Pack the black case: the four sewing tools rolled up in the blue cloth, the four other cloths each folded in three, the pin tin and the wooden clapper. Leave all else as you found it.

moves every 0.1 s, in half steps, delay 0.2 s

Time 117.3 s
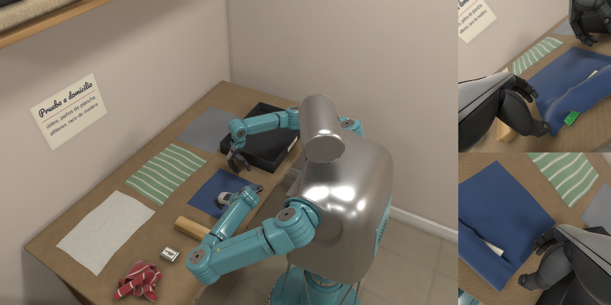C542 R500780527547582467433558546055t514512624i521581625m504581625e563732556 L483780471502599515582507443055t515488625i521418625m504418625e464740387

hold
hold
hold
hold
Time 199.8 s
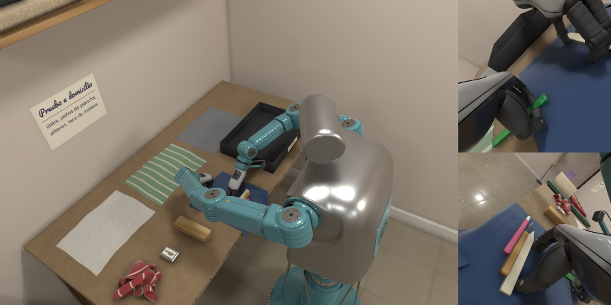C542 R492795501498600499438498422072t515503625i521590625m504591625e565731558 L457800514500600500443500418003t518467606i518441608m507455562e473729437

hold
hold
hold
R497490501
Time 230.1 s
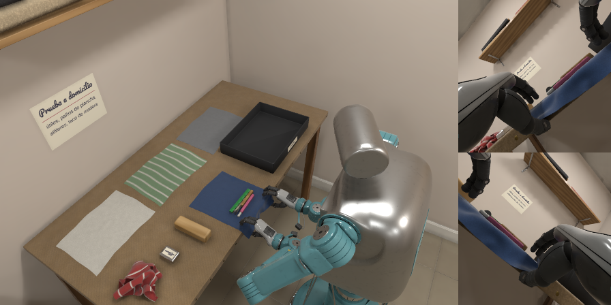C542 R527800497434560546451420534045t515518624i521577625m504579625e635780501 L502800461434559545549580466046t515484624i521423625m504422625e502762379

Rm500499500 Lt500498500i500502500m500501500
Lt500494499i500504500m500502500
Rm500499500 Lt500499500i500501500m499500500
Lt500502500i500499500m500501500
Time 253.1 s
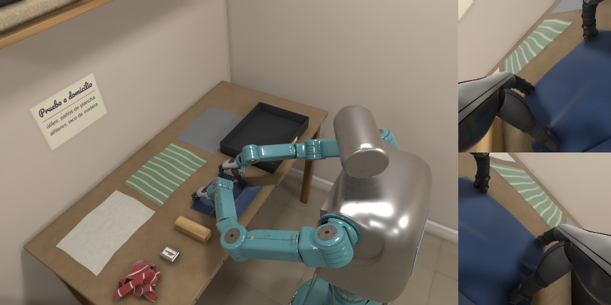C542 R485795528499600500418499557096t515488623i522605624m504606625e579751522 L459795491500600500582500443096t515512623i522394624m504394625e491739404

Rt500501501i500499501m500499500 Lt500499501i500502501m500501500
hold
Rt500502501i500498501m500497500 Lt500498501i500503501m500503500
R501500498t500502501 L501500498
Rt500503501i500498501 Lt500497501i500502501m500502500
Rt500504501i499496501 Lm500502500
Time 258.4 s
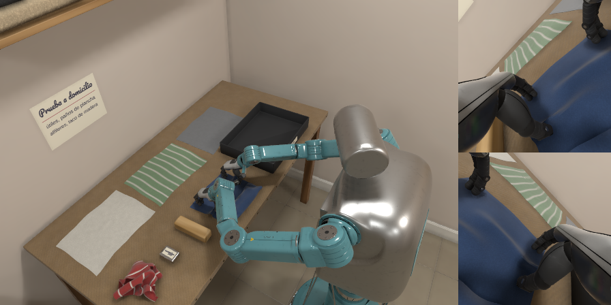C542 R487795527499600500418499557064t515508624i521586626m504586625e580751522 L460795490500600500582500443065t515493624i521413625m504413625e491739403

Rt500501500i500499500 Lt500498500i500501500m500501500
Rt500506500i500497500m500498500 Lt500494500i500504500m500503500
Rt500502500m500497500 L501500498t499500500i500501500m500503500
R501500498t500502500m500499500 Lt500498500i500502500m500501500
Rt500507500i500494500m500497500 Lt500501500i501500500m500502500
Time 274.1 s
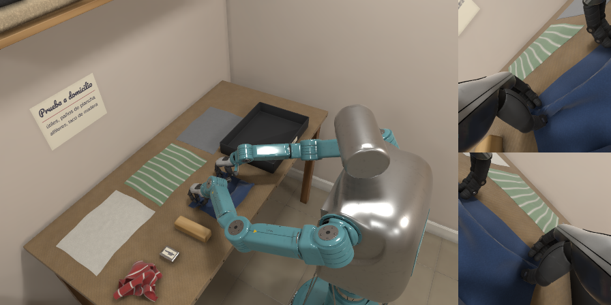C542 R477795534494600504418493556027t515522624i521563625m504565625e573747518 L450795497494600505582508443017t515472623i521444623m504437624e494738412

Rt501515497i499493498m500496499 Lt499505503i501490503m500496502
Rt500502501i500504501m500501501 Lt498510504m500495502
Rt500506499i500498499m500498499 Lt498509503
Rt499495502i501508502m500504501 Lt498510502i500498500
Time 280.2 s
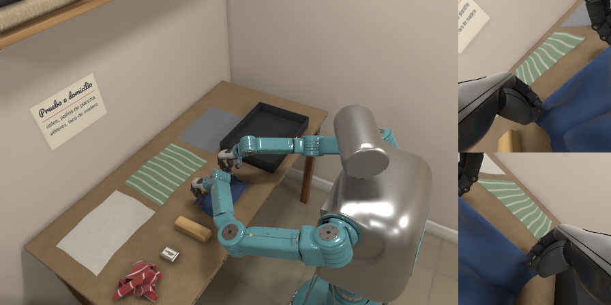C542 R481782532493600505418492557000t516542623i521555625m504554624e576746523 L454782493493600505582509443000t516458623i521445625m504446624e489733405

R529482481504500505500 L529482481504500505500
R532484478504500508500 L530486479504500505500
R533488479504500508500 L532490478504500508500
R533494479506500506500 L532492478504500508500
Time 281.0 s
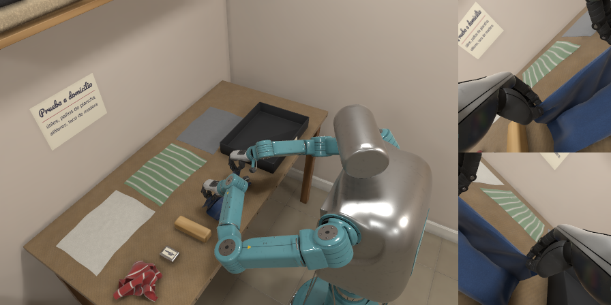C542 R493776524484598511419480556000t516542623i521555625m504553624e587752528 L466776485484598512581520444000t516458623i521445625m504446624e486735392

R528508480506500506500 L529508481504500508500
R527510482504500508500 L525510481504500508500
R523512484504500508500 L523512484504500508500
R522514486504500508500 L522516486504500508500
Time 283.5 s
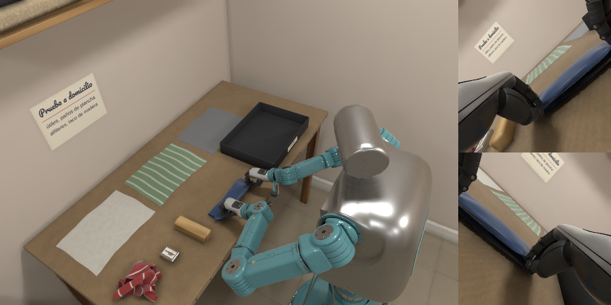C542 R508791514467592523425460552002t515540623i521556625m504557624e607765525 L481791474467592523575540448002t515460623i521444625m504443624e491748381

R505504496t500493500i500507500m500506500 L505504496t500507500i500494500m500493500
R505502496t500494500i500505500m500506500 L504502498t500506500i500495500m500494500
R504492498498500496500i500505500m500505500 L504492498498500496500i500495500
R503480499494500491500 L503480499494500491500
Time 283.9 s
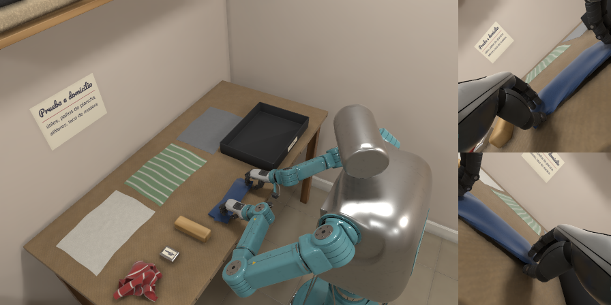C542 R509792513467592523425460552020t515529624i521565625m504564625e608766525 L482792473467592523575540448020t515471624i521436625m504436625e492749380

R502466501490500486500t500499500 L500466500490500486500t500501500
R500458500488500482500e468474515 L500458500488500482500
R498462499486500481500 L500462500488500482500
R497470501488500482500t500502500i500498500m500498500 L497470501489500483500t500498500i500502500m500502500
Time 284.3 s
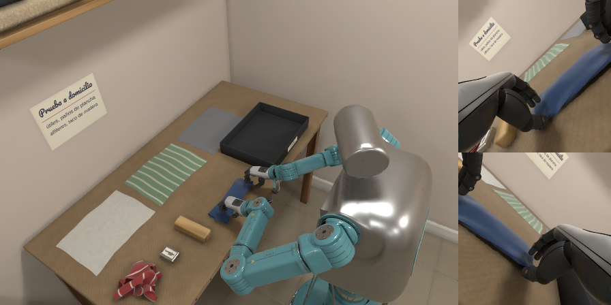C542 R510787513474595518422468554028t515525624i521568626m504568625e606764526 L483787473474595519578532446028t515475624i521432626m504432625e490747381

R498486503492500487500t500504499i500497499 L496484502490500486500t500496499i500503499
R494496506495500489500t500502500i500498500m500498500 L495496504492500490500t500498500i500502500m500502500
R492502509496500492500t500501500i500499500 L491502506496500492500
R489502509494500494500t500504499i500497499m500499499 L486504507496500492500t500496499i500503499m500501499
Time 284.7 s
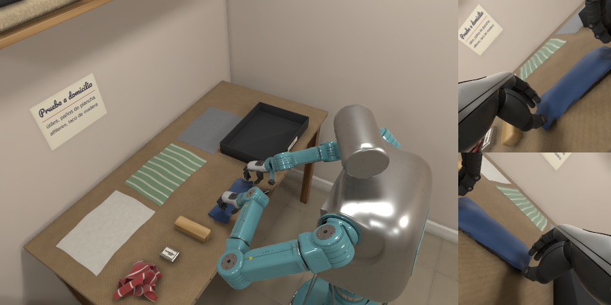C542 R510782513484598511419481556023t515528624i521566625m504566625e600760528 L483782473485598511581519444023t515472624i521434625m504434625e488742383

R487506513494500494500t500503500i500496500m500495500 L482506509494500494500t500497500i500504500m500505500e495488511
R484506513496500495500t500503500 L481506511496500495500t500497500i500504500
R483506515496500495500t500502501i500497501m500496501 L481506511496500495500t500498501
R483506515496500495500t500503500i500496500m500495500 L479506510496500495500t500497500i500504500m500505500
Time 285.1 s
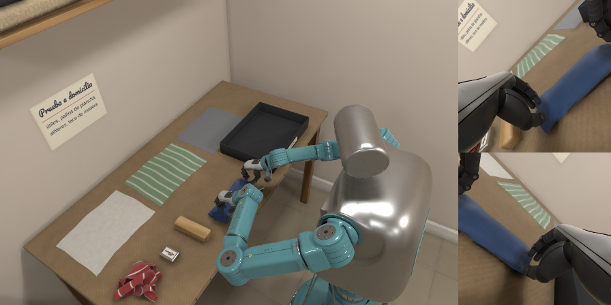C542 R507783515489599507418487556017t515531624i521563625m504563625e597758528 L480783475490599507582513444017t515470624i521437625m504437625e487740385

R486508514498500496500t500503500i500495500 L481506511498500496500t500497500i500504500
R487508513498500496500t500504500i500494500m500494500 L482506509499500497500t500496500i500504500m500505500
R489504509i500495500m500495500 L487504508499500497500i500505500m500505500
R492502509499500497500t499504500i500494500m500494500 L489504505t499496500i500505500m500505500
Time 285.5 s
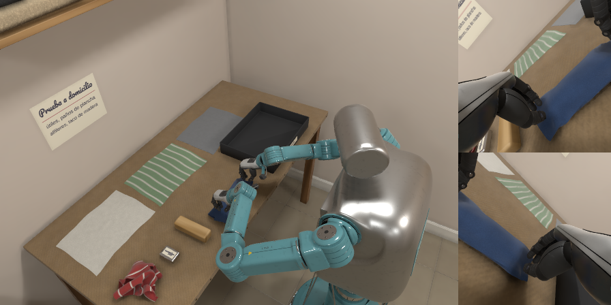C542 R504785518493600505418492557009t516534624i521558626m504558625e595757528 L476785477493600505582508443009t516466624i521442625m504442625e487739387

Rt499504500i500495500 L493502503498500499500t499496500i500505500m500505500
Rt500504500 Lt500496500i500504500
Rt500504500 L500500500t500496500i500503500
Rt500504500m500499500 Lt500496500
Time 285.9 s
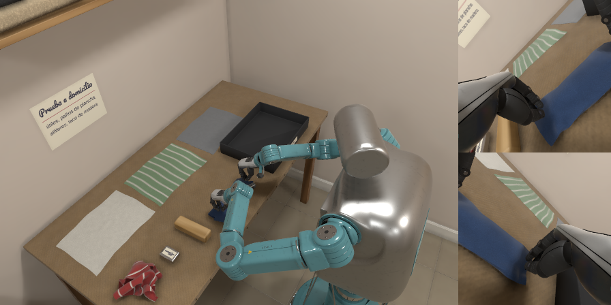C542 R503785519495600504418493557000t515538624i521552626m504551626e593756528 L474785478494600504582507443000t515462624i521447626m504448626e487739388

R498502499t500503499i500496498m500498499 L500502500t500497499i500503499m500501499
R493508503t501507498i499494498m500497499 L500508500t501492497i499506497m500503498
R489516505 L499518502i499506498m500502499
R484522509t501503499i500497499m500499500 L499526502t501497499i500503499m500501500
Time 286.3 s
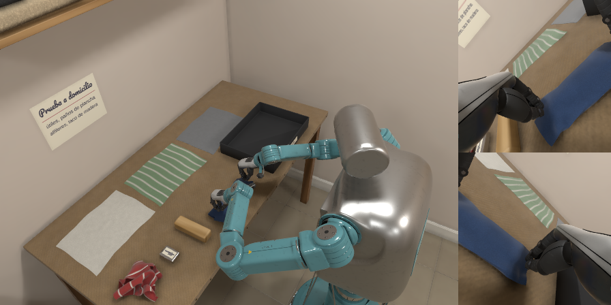C542 R502786519495600504418493557000t515541624i521550626m504550625e593756527 L474785478494600504582507443000t515459624i521449626m504450625e487739389

R483526511t501502499i500497499m501500500 L499528502i500503499
R483526511i500498499 L499528502
R484526509 L499526502
R488522507t501504499 L500522500t501495498i499505498m500503499
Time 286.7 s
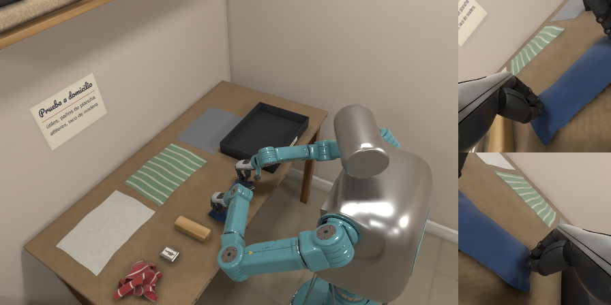C542 R499790521495600504418494557000t515540624i521549625m504549625e592757526 L474791478494600504582507443000t515459624i522449625m504450625e488741389

R492516504t501509497i499493497m500497498 L500516500t501490497i499508497m500504499
R501508498t502514495i499490496m500495498 Lt502487495i499510496m500505498
R510504492
R519502489 Lt502488496
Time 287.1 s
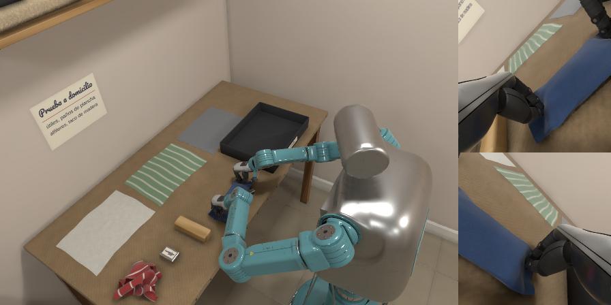C542 R497794522495600504418493557000t514539624i521547624m505548624e591757525 L474795478494600504582507443000t515458624i521450625m504452625e489743389

R522502486
R522504486 L502502497
R520504487e514504507 L506502494
R518504488 L513502492e497498493
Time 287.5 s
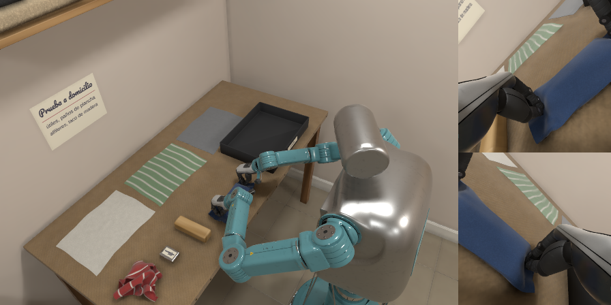C542 R501795520494600504418493557000t514540624i522546624m505547625e593759525 L474795478494600504582507443000t515458624i522451625m504453625e489743389

R518504488 L517504489e498498492
R518504488 L518504488
R520506487 L519504486
R520506487 L519504486
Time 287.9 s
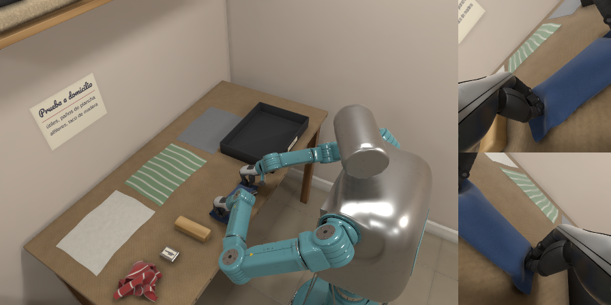C542 R505795517494600504418493557000t514540624i522547624m505547625e596760526 L476795476494600504582507443000t515457624i522450625m504453625e489743388

R522506486 L522504486
R524506485 L524504485
R525506483 L524504485
R525506483 L523504484
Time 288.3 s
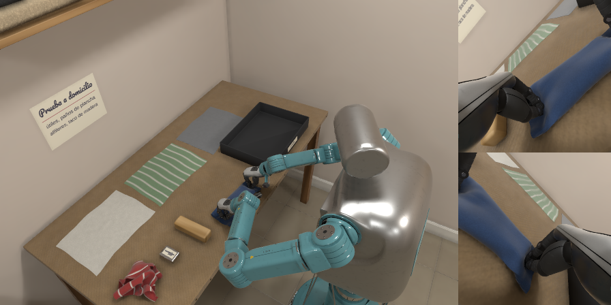C542 R509795514494600504418493557000t514541624i522547624m505547625e599761526 L481795473494600504582507443000t515457624i522450625m504453625e489744385

R523508484 L522504486
R520508487 L519504486
R516508491 L516504491
R509508494 L509504494
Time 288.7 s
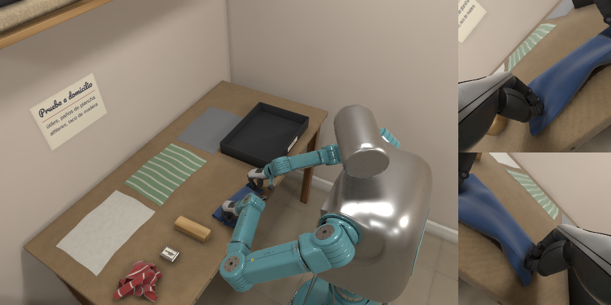C542 R513795511494600504418493557000t514541624i522547625m505548625e602763526 L485796470494600504582507443000t514457624i522450625m504453625e490745383

hold
hold
hold
L504504498
L508504496
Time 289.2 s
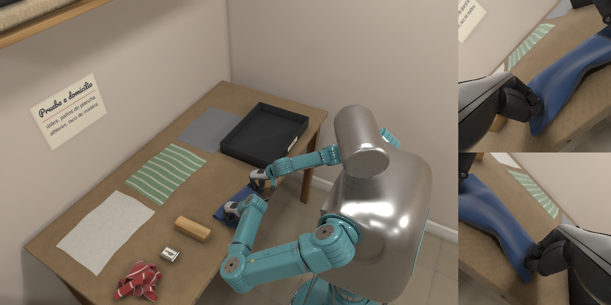C542 R514795510494600504418493557000t514541624i522547625m505548625e603763526 L486796469494600504582507443000t515457624i522450625m504452625e490746382

L510504492
L510504492
L513504492e498498496
L514504490
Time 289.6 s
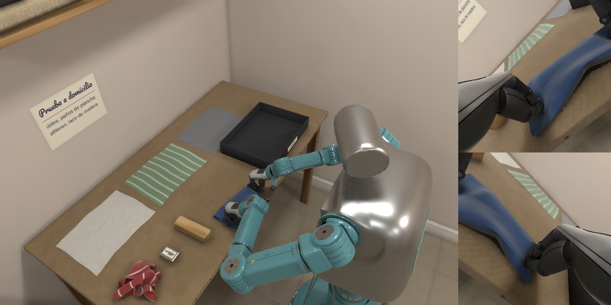C542 R514795510494600504418493557000t514541624i522547625m505548625e603763526 L488796468494600504582507443000t515457624i522450625m504452625e490746382

L514502490
L514502490
L514502490
L517502489
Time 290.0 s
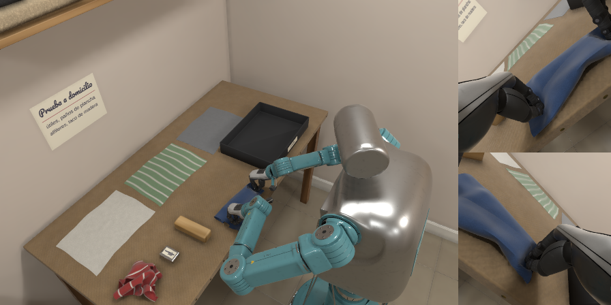C542 R514795510494600504418493557000t514541624i522547625m505548625e603763526 L490796467494600504582507443000t515457624i522450625m504452625e490746381

L517502489
L517502489
L517502489
L515502488
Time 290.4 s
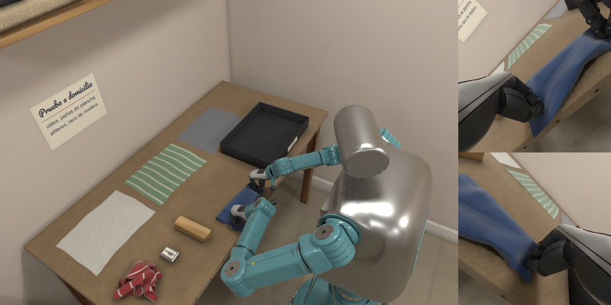C542 R514795510494600504418493557000t514541624i522547625m505548625e603763526 L494796464494600504582507443000t515457624i522450625m504452625e491747379

L515502488
L514502490
L516502491
L516502491
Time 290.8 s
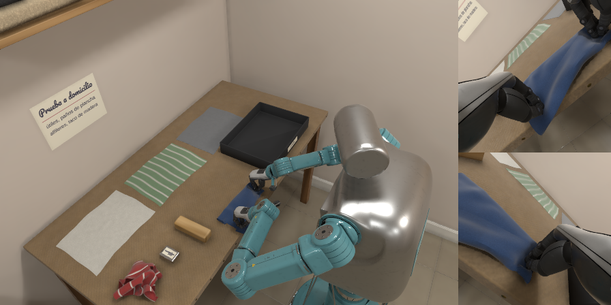C542 R514795510494600504418493557000t514541624i522547625m505548625e603763526 L497796462494600504582507443000t514457624i522450625m504453625e491748378

L514504490
L515506488
L517510489e502502497
L516510491e502502497
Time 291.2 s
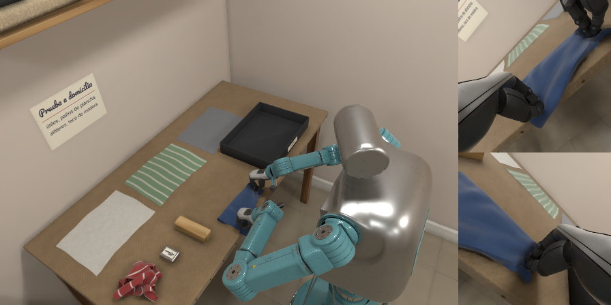C542 R514795510494600504418493557000t514541624i522547625m505548625e603763526 L500796460494600504582507443000t515457624i522450625m504453624e492749377

L513508492e502504497
L509508494
L504504498
hold
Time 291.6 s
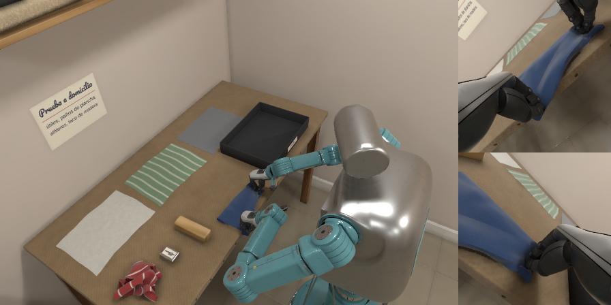C542 R514795510494600504418493557000t514541624i522547625m505548625e603763526 L503798458494600504582507443000t515457624i522450625m504453624e492750376

hold
hold
L500500500
hold
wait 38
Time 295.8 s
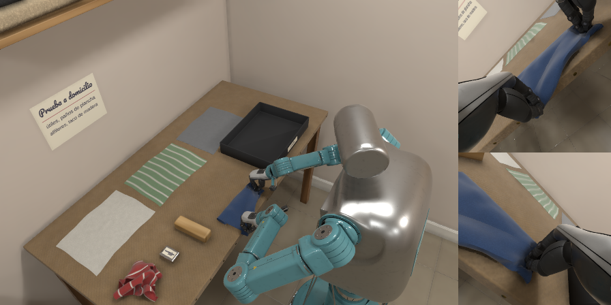C542 R514795510494600504418493557000t514541624i522547625m505548625e603763526 L504798458494600504582507443000t515457624i522450625m504453624e493750376

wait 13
R503504499 L503504499
R503502499 L507506497
R503502499 L509508494
R504504498 L510510492
R506504494 L510512492
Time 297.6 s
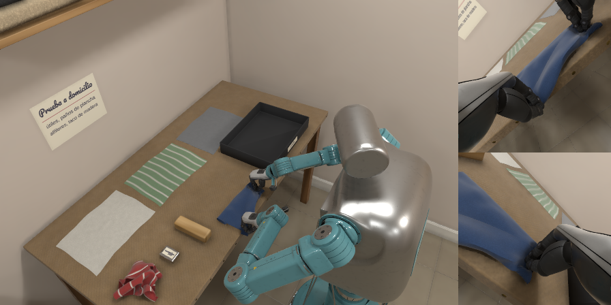C542 R515795510494600504418493557000t514541624i522547624m505547625e603763526 L504799457494600504582507443000t515457624i522450625m504453624e493751376

R509502494 L512510493
R513502492 L509506494
R516502491 L505504496
R517502489 L501500498
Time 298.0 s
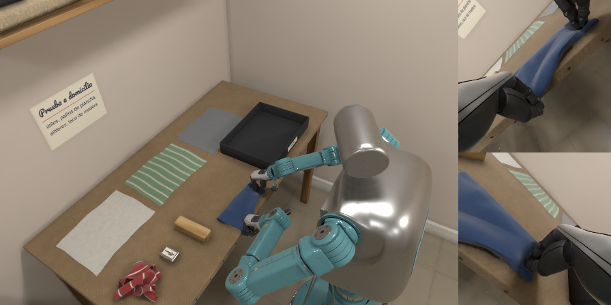C542 R516795509494600504418493557000t514541624i522547624m505547625e604764525 L507801456494600504582507443000t515457624i522450625m504453624e494752375

R517502489 L500492500
R518502488 L499482502
R519502486e509500504 L499476502
R520502484 L496470502
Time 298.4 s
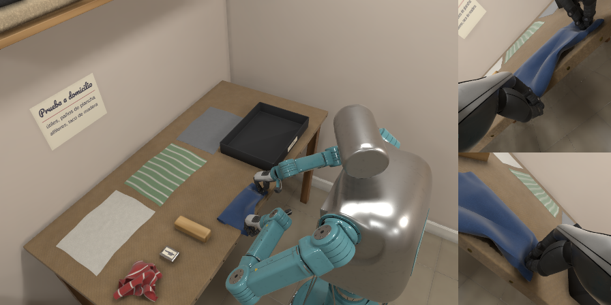C542 R520795507494600504418493557000t514541624i522547624m505547625e606765525 L507800455494600504582507443000t515457624i522450625m504453624e494752375

R520502487 L496468502
R520502487 L496468502t501494498i498505498m501499500
R520502487 L499472502t500500499i499501499m500498500e490484508
R518504488 L499476502m500498500
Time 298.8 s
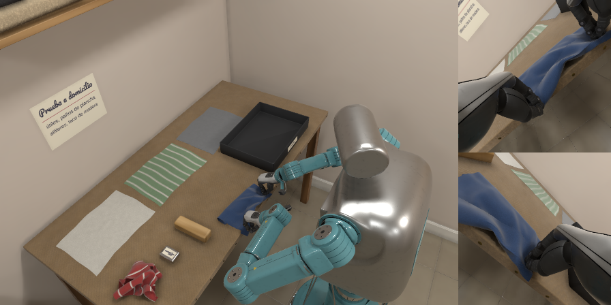C542 R524795504494600504418493557000t514541624i522547624m505547625e608765526 L506794456494600504582507443000t515457624i522450625m504453624e493750375

R518504488 L499482502
R515504488 L499490502
R514506490 L500496500
R514508490
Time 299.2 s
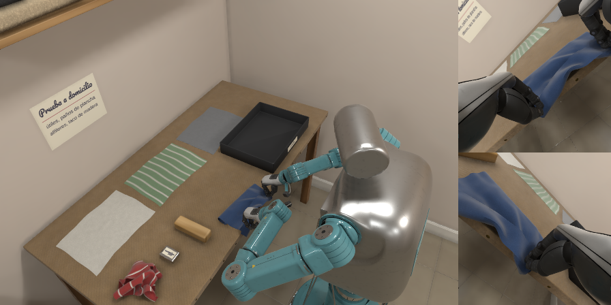C542 R528796501495600504418493557000t514541624i522547624m505547625e610766525 L506789456494600504582507443000t514458623i521449625m504451624e491748377

R516510491
R516512491
R515514488
R515516488
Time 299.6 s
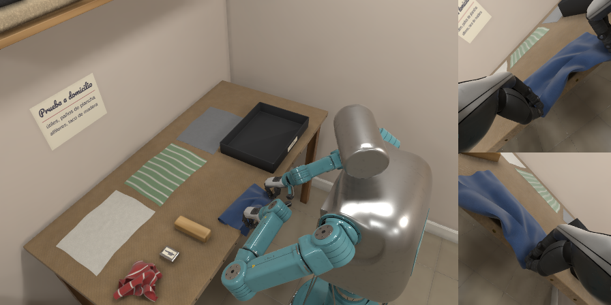C542 R531798499494600504418493557000t514541624i522547624m505547625e613767524 L506789456494600504582507443000t514459623i521449625m504451625e491748377

R517518489
R516518491
R513514492
R506508494
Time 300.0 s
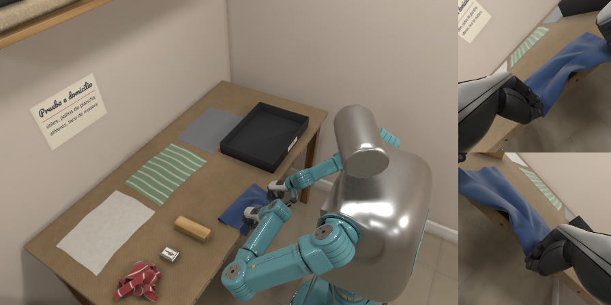C542 R534801497495600504418493557000t514541624i522547624m505547625e616769523 L506789456494600504582507443000t514459623i521449625m504451625e491748377

R501504498
hold
R500500500t502507498i499499499m500501499
Rt501502499i500502500m500502500
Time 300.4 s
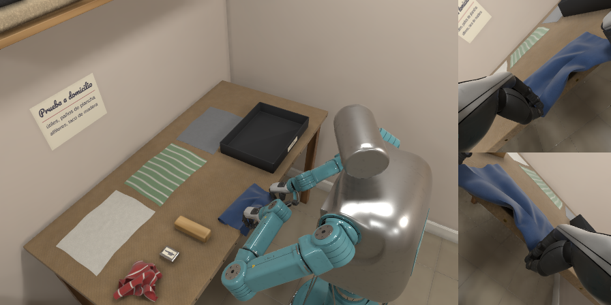C542 R535803496495600504418493557000t514541624i522547624m505547625e617769522 L506789456494600504582507443000t514459623i521449625m504451625e491748377

Ri500502500
Rt501503499i500498499m500499500
Rt502508498i499495498m500497500
R506498494t503514496i498492497m500495499 L500492500t501500500i500501500m500499500
R515496488t503515495i499492497m500496498 L500482500t500502500i500498500m500497500
R520494487i499492497 L500476500t500509501i501490501m500490501
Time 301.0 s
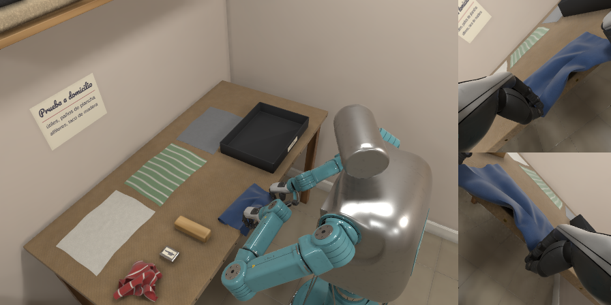C542 R535803496495600504418493557000t514539624i521546624m504548625e617769522 L506789456494600504582507443000t514459623i521449625m504451625e491748377

R519494489e507498504 L500478500t500503501i500495501m500495501
R516488498t502510496i499496498m500499499 L501484503499500497500t500507500i500492500m500492500
R511478509t502505499i500501500m500502500 L498490506498500496500t500502500i499498499m500498500
R512466522t501495500i501510501m500510501 L498494513494500494500t501506500i499494499m500493500
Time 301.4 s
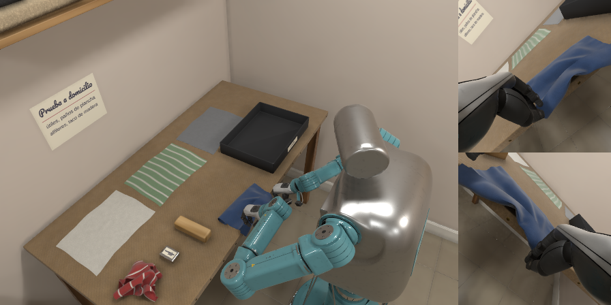C542 R539802494494600504418493557000t513541624i521547625m504548625e619769522 L506785456494600504582507443006t514464624i522442626m504444625e490746378

R516456530t501495501i501506501m500505501 L497496519492500490500t501502500i500498500m500497500
R518450538t501492500i501510500m500508500 L496496524490500486500t501506500i500494500m500493500
R518448538t500498500i499503500m500502500 L497496529489500483500t500502500i500498500m500498500
R512454532t500494500i499507500m500507500 L498496532489500481500t500507500i500493500m500493500
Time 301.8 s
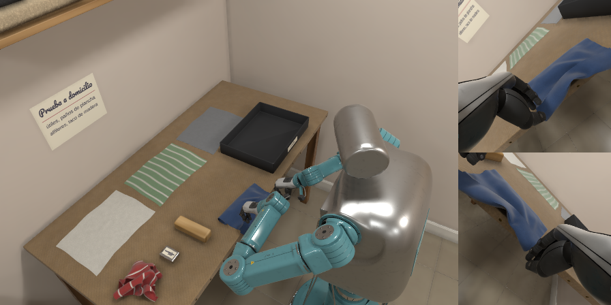C542 R542795497494600504418493557001t514538624i522554626m504555626e621767526 L506783458499600501582501443016t515469624i521438625m504438625e490745381

R507462526t500498500i499502500m500503500 L497496534487500480500t500502500i500498500m500498500
R497472519t501494501i499506500m500507500 L496496536486500478500t500507500i500494500m500494500
R488480514t501499500i500501500m500501500 L496498536486500478500t500502500i500498500m500498500
R482484512t501494500i500506500m500506500 L497498534486500481500t500507500i500493500m500493500
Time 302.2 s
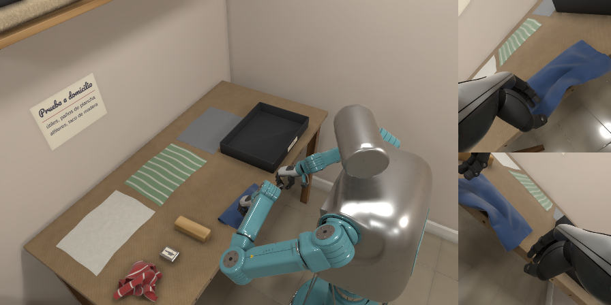C542 R545785504494600504418493557013t514533624i522561626m504561625e623762531 L506782464513599492581485444027t515474624i521432625m504432625e490744388

R476484515t500499500i500501500m500501500e479488510 L498498532488500482500t500502500i500498500m500498500
R471486519t500494500i500506500m500506500 L499500531489500483500t500507500i500494500m500494500
R468488522t500499500i500501500m500501500 L500500526492500487500t500502500i500499500m500499500
R466490523t500494500i500506500m500506500 L498500521494500491500t500507500i500494500m500494500
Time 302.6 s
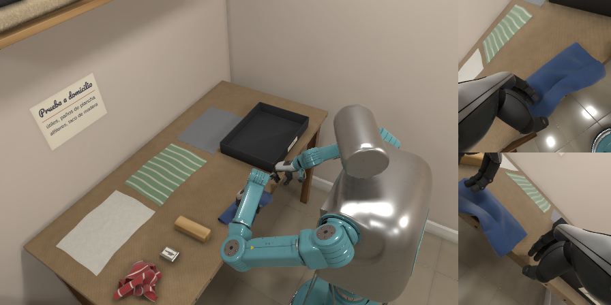C542 R541781507495600504418493557022t515529624i521565626m504565625e619760533 L506782471527594481578467446037t515479624i521427625m504427625e491742398

R466490523t500499500i500501500m500501500 L500500514497500493500t500509500i500491500m500491500
R466490523t500494500i500506500m500506500 L502508508498500496500
R466492523t500499500i500501500m500501500 L501518503
R470492521t500494500i500506500m500506500 L502530501e502506497
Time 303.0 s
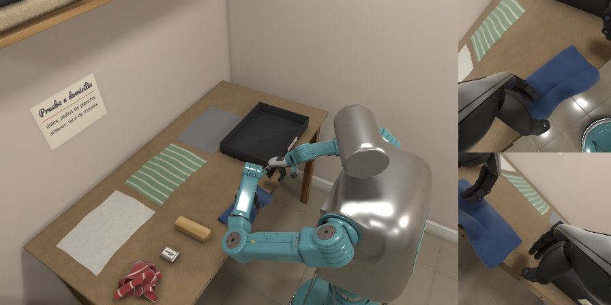C542 R534779512495600504418494557030t515524624i521570626m504570625e615758534 L506782476534591476575458448051t515486624i521420625m504420625e492741404

R473494518t500499500i500501500m500501500 L502536501
R477494516t500494500i500505500m500505500 L501534503
R482496512t500490500i500509500m500509500 L501528503
R488496507t500485500i500515500m500515500 L502516501
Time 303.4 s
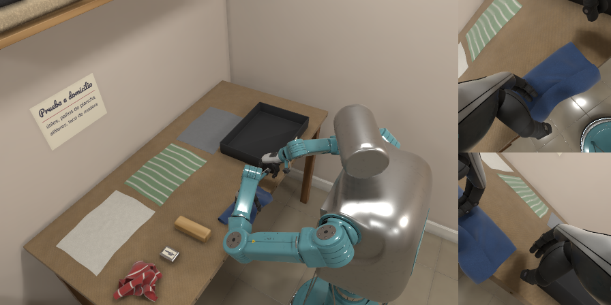C542 R528777517495600504418493557039t515520624i521574626m504574626e611757535 L507787476535590476574457448060t515490624i521416625m504416625e493743404

Rt500485500i500514500m500514500
hold
hold
L503502499
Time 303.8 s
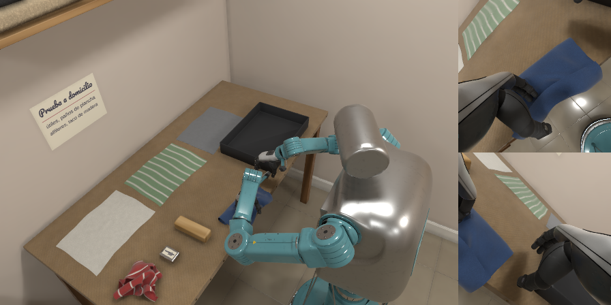C542 R525776518495600504418493557067t515506625i521588626m504588626e609756535 L507791477535591476574458448060t515491624i521416625m504416625e494744404

L509502497m501499500
L516500494
L521500490
L525500488
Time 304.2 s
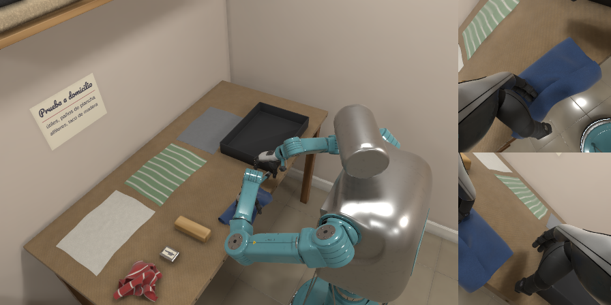C542 R525776518495600504418493557075t515501624i521592626m504592626e609756535 L508791476535591476575458449060t515491624i521416625m504416625e494745403

L528500487m499500500
L528500487
L528500487
L528502487
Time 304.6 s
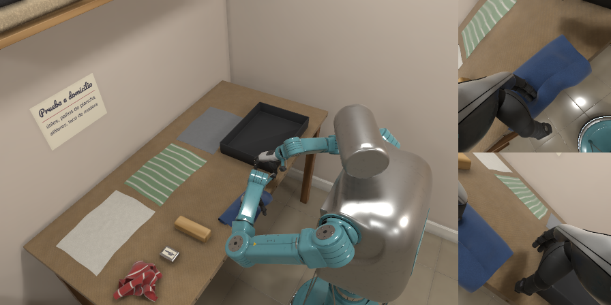C542 R525776518495600504418493557076t515501624i521592626m504592626e609756535 L513791474535591476575458448060t515491624i521416625m504415625e495746402

L528504487
L526508486
L525510488
L524512489
